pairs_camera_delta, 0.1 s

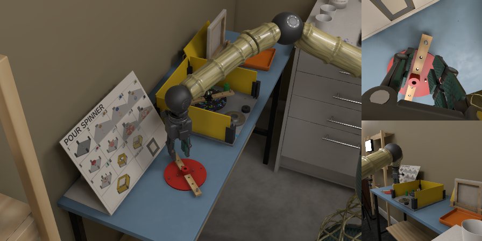R -7 107 1619, 1 77 64, 92 -26 30, 37. Base. Camera 1173, -1 -77 -64

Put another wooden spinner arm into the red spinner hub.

position x=+6 y=-49 z=-8 rotation rx=+0.0 ry=+6.4 rz=+5.4
